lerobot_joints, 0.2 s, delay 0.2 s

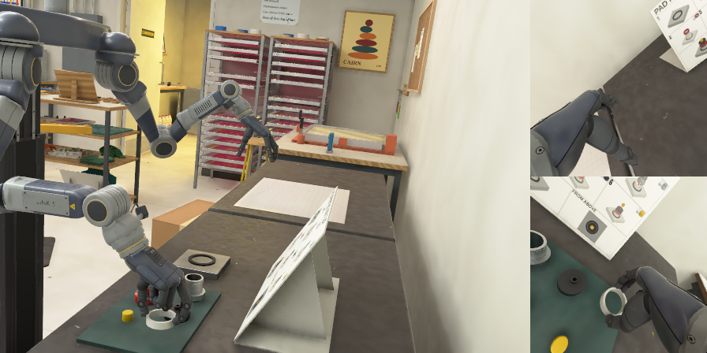R joints 68 35 -71 81 36 -56 -6, 536 -324 805, 0 0 -100, 99 12 0, 51, tips 15 13 124, 24 80 125, 6 79 125, -10 40 60, -21 40 54. L joints 67 45 -38 95 43 -93 -12, 483 436 1003, 0 0 -100, -100 0 0, 96, tips 15 12 123, 21 -106 124, 4 -106 125, -13 -107 122, -28 -104 102. Torso joints 612. Base. Camera 911 -1114 1286, -24 95 -21, 96 26 11
{"right_j1.pos": 68.0, "right_j2.pos": 34.6, "right_j3.pos": -71.4, "right_j4.pos": 80.8, "right_j5.pos": 36.4, "right_j6.pos": -55.8, "right_j7.pos": -6.3, "right_grip.pos": 53, "right_thumb_x.pos": 15.3, "right_thumb_y.pos": 13.3, "right_thumb_z.pos": 124.4, "right_index_x.pos": 23.6, "right_index_y.pos": 79.5, "right_index_z.pos": 125.2, "right_middle_x.pos": 5.9, "right_middle_y.pos": 79.4, "right_middle_z.pos": 125.1, "right_ring_x.pos": -9.6, "right_ring_y.pos": 40.2, "right_ring_z.pos": 60.2, "right_little_x.pos": -20.9, "right_little_y.pos": 39.5, "right_little_z.pos": 54.3, "left_j1.pos": 66.9, "left_j2.pos": 45.5, "left_j3.pos": -37.8, "left_j4.pos": 95.2, "left_j5.pos": 43.3, "left_j6.pos": -92.7, "left_j7.pos": -12.1, "left_grip.pos": 100, "left_thumb_x.pos": 15.0, "left_thumb_y.pos": 12.0, "left_thumb_z.pos": 123.1, "left_index_x.pos": 21.1, "left_index_y.pos": -105.7, "left_index_z.pos": 124.2, "left_middle_x.pos": 4.0, "left_middle_y.pos": -106.2, "left_middle_z.pos": 125.3, "left_ring_x.pos": -12.5, "left_ring_y.pos": -106.9, "left_ring_z.pos": 121.5, "left_little_x.pos": -28.1, "left_little_y.pos": -104.4, "left_little_z.pos": 102.2, "t1.pos": 612.2, "forward.pos": 0.0, "left.pos": 0.0, "turn_left.pos": 0.0}

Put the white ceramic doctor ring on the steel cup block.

{"right_j1.pos": 64.3, "right_j2.pos": 31.1, "right_j3.pos": -75.1, "right_j4.pos": 92.6, "right_j5.pos": 26.6, "right_j6.pos": -62.9, "right_j7.pos": 6.4, "right_grip.pos": 38, "right_thumb_x.pos": 16.3, "right_thumb_y.pos": 31.7, "right_thumb_z.pos": 122.0, "right_index_x.pos": 22.6, "right_index_y.pos": 71.6, "right_index_z.pos": 124.2, "right_middle_x.pos": 5.9, "right_middle_y.pos": 70.2, "right_middle_z.pos": 123.1, "right_ring_x.pos": -9.6, "right_ring_y.pos": 40.7, "right_ring_z.pos": 57.5, "right_little_x.pos": -20.9, "right_little_y.pos": 40.0, "right_little_z.pos": 52.2, "left_j1.pos": 66.9, "left_j2.pos": 45.5, "left_j3.pos": -37.8, "left_j4.pos": 95.2, "left_j5.pos": 43.3, "left_j6.pos": -92.6, "left_j7.pos": -12.1, "left_grip.pos": 100, "left_thumb_x.pos": 15.0, "left_thumb_y.pos": 12.0, "left_thumb_z.pos": 123.1, "left_index_x.pos": 21.1, "left_index_y.pos": -105.7, "left_index_z.pos": 124.2, "left_middle_x.pos": 4.0, "left_middle_y.pos": -106.2, "left_middle_z.pos": 125.3, "left_ring_x.pos": -12.5, "left_ring_y.pos": -106.9, "left_ring_z.pos": 121.5, "left_little_x.pos": -28.1, "left_little_y.pos": -104.4, "left_little_z.pos": 102.2, "t1.pos": 612.1, "forward.pos": 0.1, "left.pos": 0.0, "turn_left.pos": 0.0}
